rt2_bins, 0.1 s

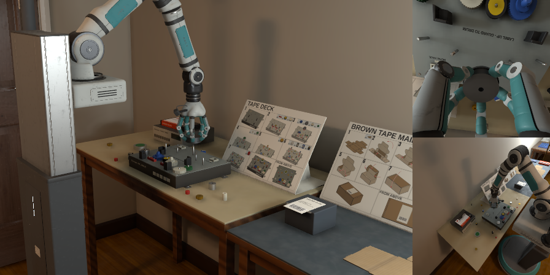R 502 -47 930, 0 0 -100, 68 74 0, 52, tips 0 -34 146, 32 -10 147, 19 27 146, -21 29 146, -32 -10 146. Base. Camera -732 -1683 1484, 60 76 -26, 78 -62 0

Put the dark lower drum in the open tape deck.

0 128 128 126 128 128 128 196 128 128 128 128 128 128 128 128 128 128 128 128 128 128 128 128 128 128
